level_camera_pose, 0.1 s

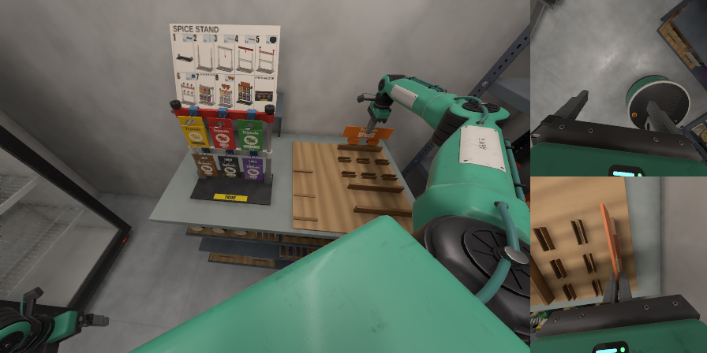R 496 492 724, 0 100 0, 10 0 100, 3. L -520 664 -7, 0 100 0, 90 0 43, 110. Base. Head -26 49. Camera 1488, 0 75 66, 100 0 0
R624623431500600500510500600003 L370666248500600500590500543110 B500500500 E500500

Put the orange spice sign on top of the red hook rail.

R620613428500600500510500600000 E501500
